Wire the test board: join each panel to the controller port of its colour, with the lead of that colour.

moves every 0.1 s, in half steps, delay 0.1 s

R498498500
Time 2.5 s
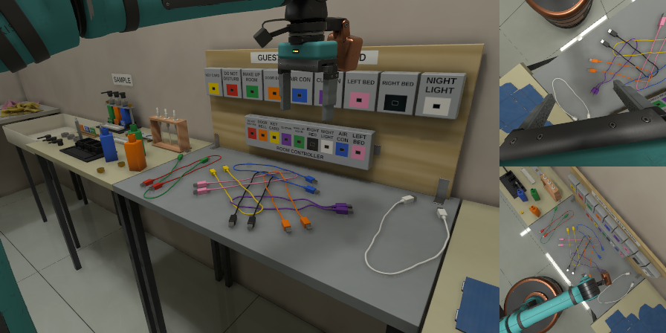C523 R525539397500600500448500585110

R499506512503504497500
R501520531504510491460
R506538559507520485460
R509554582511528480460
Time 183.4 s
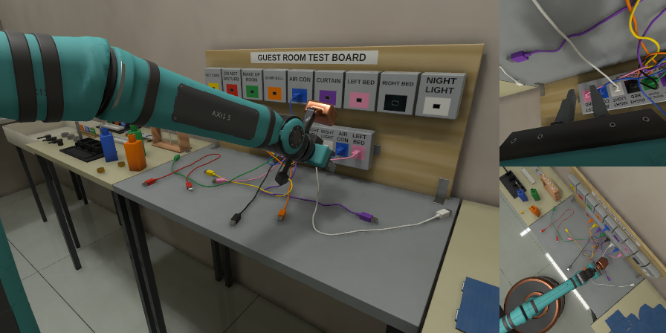C523 R551585433560561553434500575027

R605492404497514503500
R605492404497514503500
R607492405495514503500
R609492407495516503500
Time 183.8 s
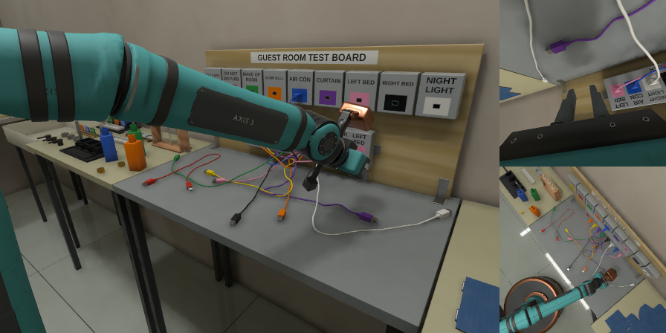C523 R566585420561563548439499579027

R612496412495516503500
R616506429497516503500
R620516449497516503500
R621532482497514503500
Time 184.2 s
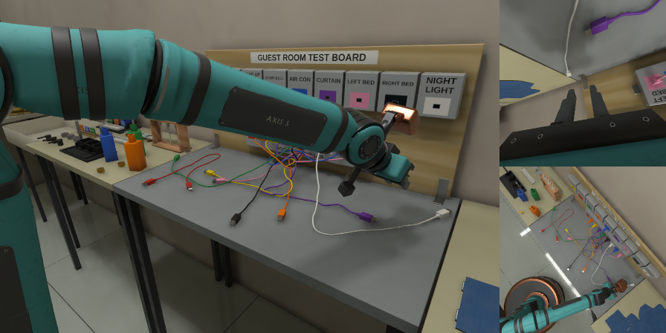C523 R584584405564565541446500584027

R617542509497514503500
R603548535498514502500
R586548548498514502500
R560538544
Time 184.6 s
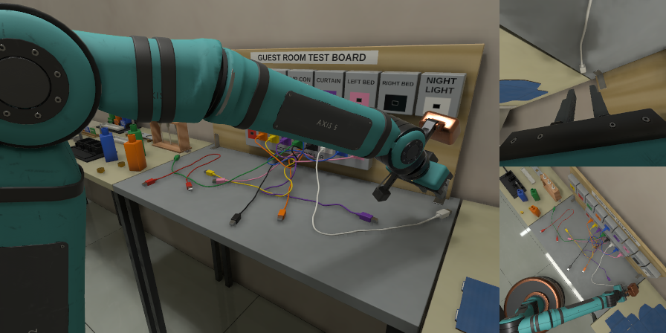C523 R603591405565567535452500588027

R537526535500506500500
R520514521500504500500
hold
hold
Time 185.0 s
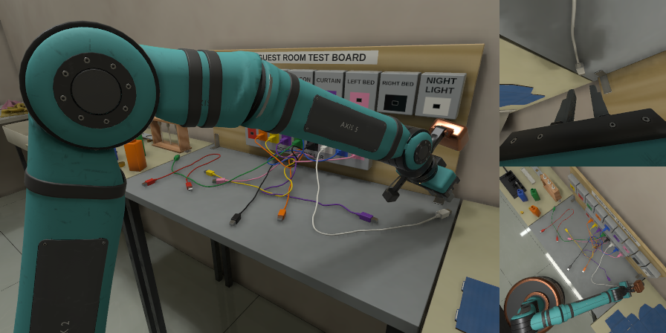C523 R611596411566568532457500590027

hold
R500498500
hold
hold
hold
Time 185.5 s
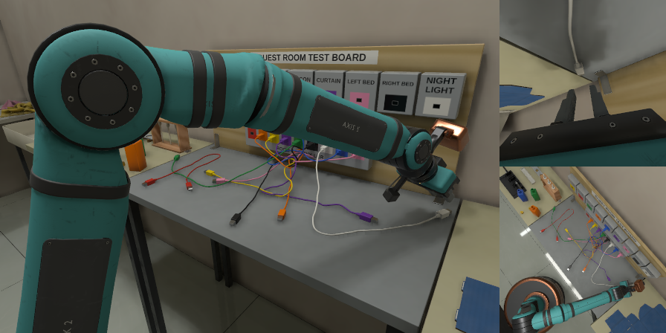C523 R612597412566568531457500590027

R507518504
R515542507
R520562511
R519564508
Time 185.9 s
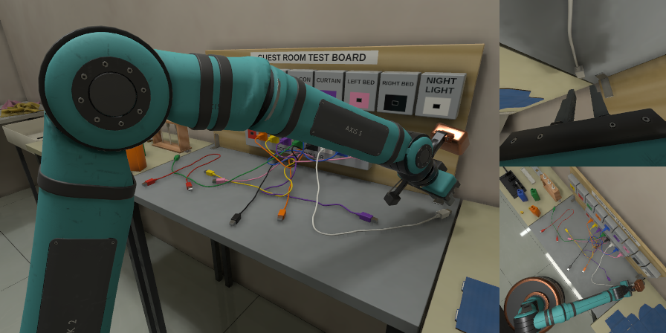C523 R614601412566568531457500590027

R511552505
R505536503
R500520500
R498510500
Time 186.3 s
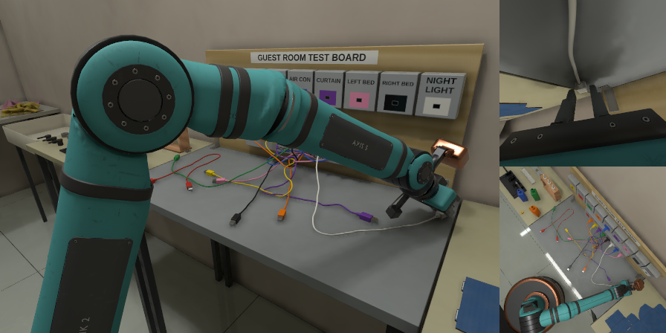C523 R616609413566568531457500590027

R498504500
hold
R498500500500502500473
R498498500
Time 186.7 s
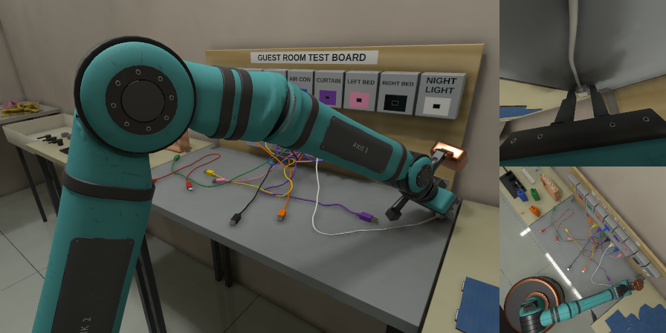C523 R616610414566568531457500590027

hold
R498498500500500500500
hold
hold
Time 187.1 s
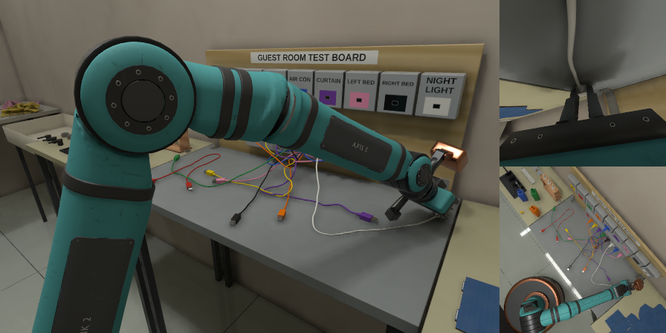C523 R616611414566568531458500591016

hold
R488476487500498500500
R477452474500496500500
R460418456500492500500
R450396448500486500500
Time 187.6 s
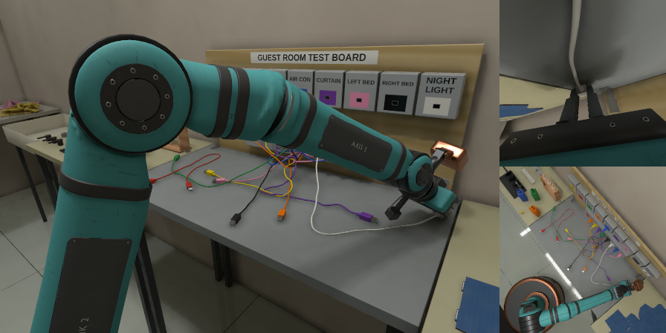C523 R615608412566568531457500590016

R445384445500482500500
R442380446500480498500
R442378448500480498500
R441374452500480498500
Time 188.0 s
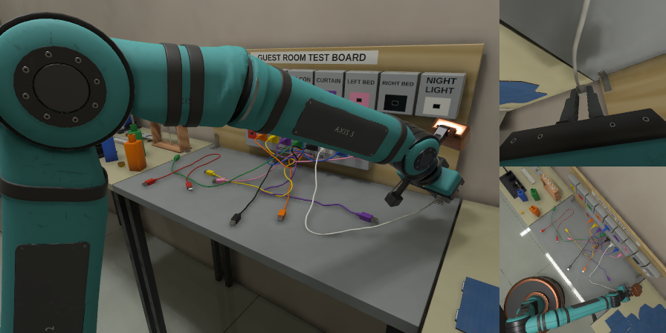C523 R606591403563568537450500586016

R441372460502480500500
R441370471502480500500
R446370494502480500500
R455372519500480498500
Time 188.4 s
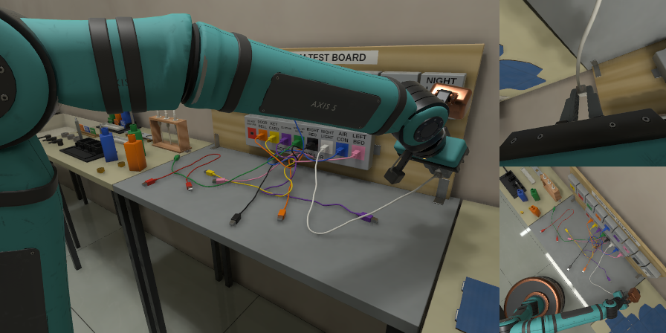C523 R597571397559567544440500580016

R476386554500480498500
R500406584500478498500
R528432605500478500500
R548456615502480500500
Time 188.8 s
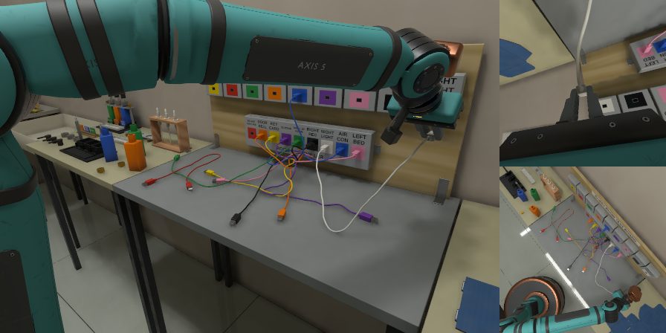C523 R592552403554567551432500573016

R559474611502482498500
R562486602502484498500
R551494577
R535498553
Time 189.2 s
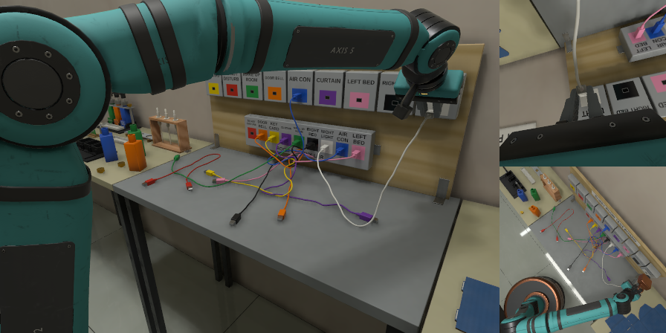C523 R602547423548567557424500564016

R518498529
R507496514
R503496505
hold
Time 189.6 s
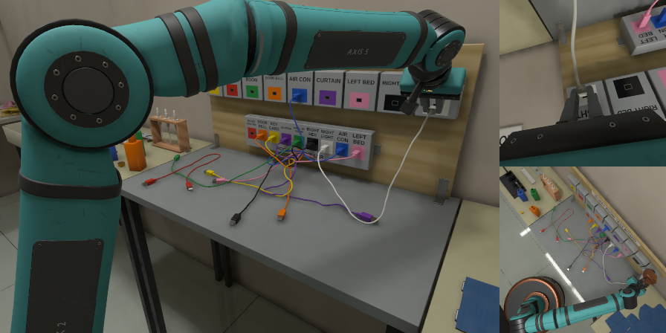C523 R606547428547567558423500563016

hold
hold
hold
R505498507
R509498514
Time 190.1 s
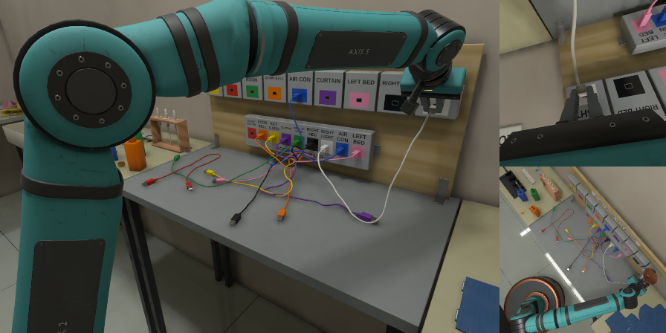C523 R606547428547567558423500563016

R514498519500498502500
R514498519
R513498515
R508496512
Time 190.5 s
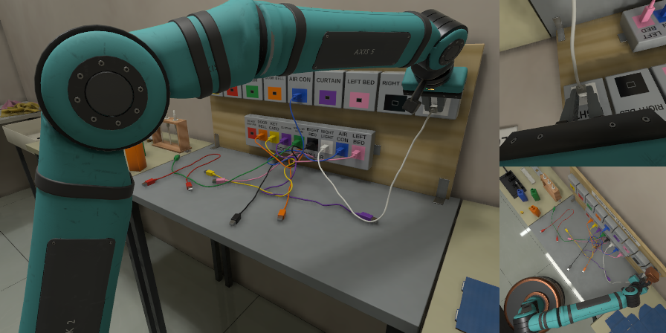C523 R609547431546567558422500563016

hold
hold
R500498502500500498500
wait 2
R503496507
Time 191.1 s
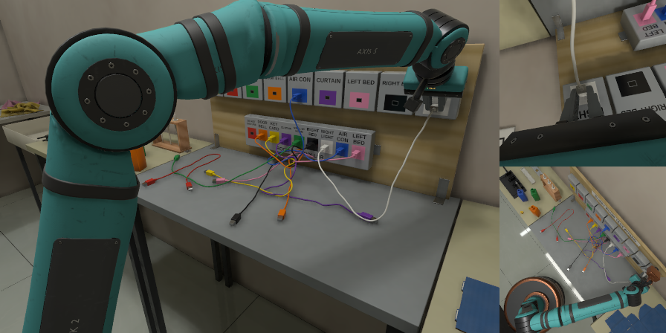C523 R610547432546567557422500563016

R508496510
R511496515502500498500
R513496517
R513498517
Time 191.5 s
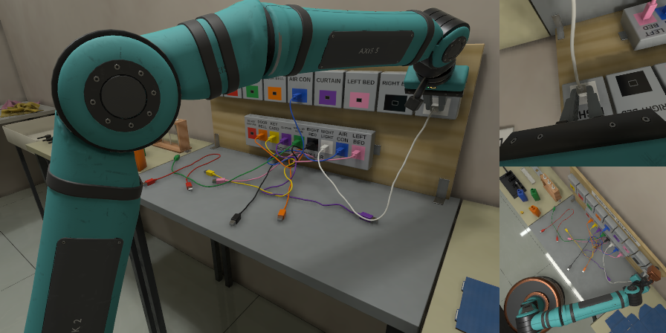C523 R611547433546568557422500562016

R509498514
hold
hold
R503498505
R497498497500500498500
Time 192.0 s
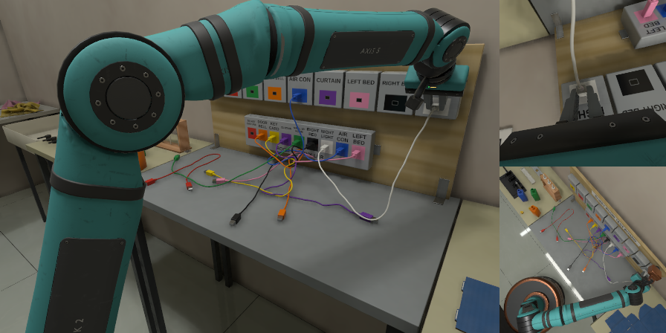C523 R611547433546568557422500563016

hold
R495498497
hold
hold
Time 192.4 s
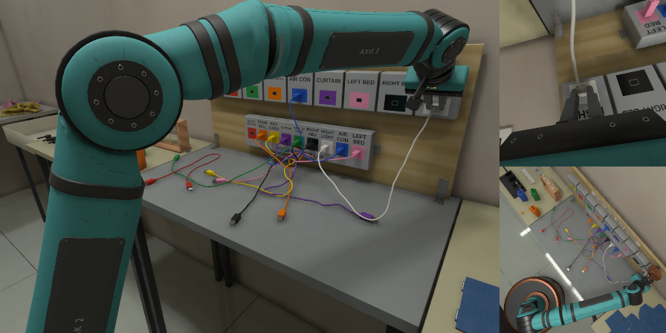C523 R611547433546567558422500563016

R496498499500500500511
hold
hold
hold
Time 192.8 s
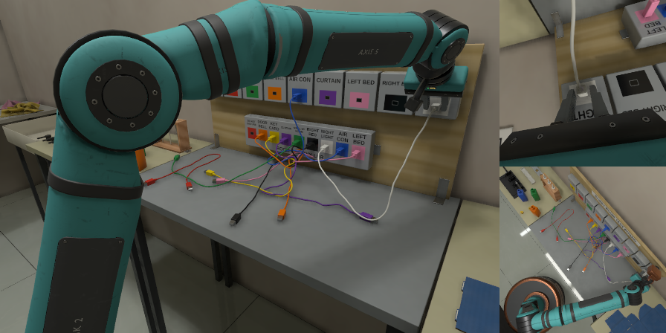C523 R611547433547567558422500563027

hold
hold
R487484485
R470472469500498500500
R445468445500488500500
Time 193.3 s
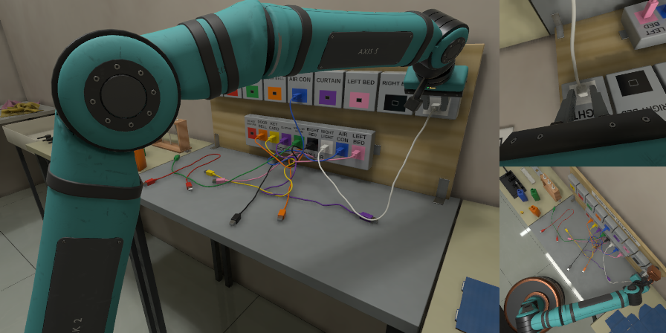C523 R610547432546567557422500563027

R420474427500478500500
R401478419500466500500
R386478422500458500506
R375480434500452500500
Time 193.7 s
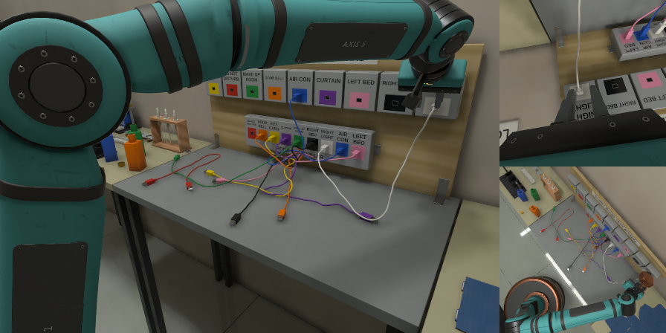C523 R595542420537567564413500550033

R368484450500450500500
R360490473500450502500
R357496499500450502500
R358506524498450502500
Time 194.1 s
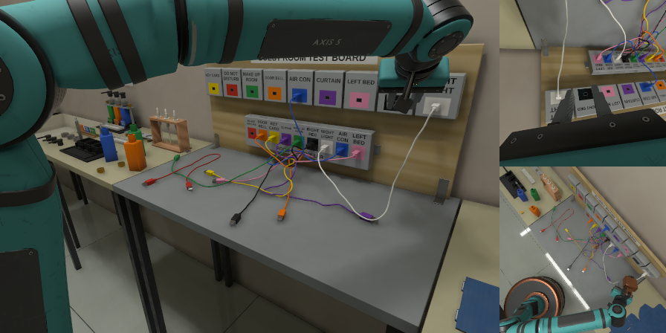C523 R576540414521567571404501528033

R360514543498448502500
R361518553500448502500
R362520560500448502500
R364520560500450502500
